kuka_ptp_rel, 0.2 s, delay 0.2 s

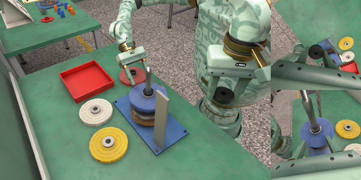R joints 79 53 -83 115 -87 59 -64, 419 -81 175, -9 73 -68, 99 13 0, 66. L joints 155 55 -122 131 155 -102 155, 342 234 347, -1 0 -100, 85 -52 -1, 45. Torso joints 293. Base. Camera 642 450 675, -25 -67 -70, -92 38 -4

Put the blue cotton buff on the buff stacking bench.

R: PTP_REL {A1 -0.43, A2 -3.05, A3 -0.80, A4 -0.70, A5 -2.53, A6 -1.43, A7 3.34}
L: GRIP(35.1)
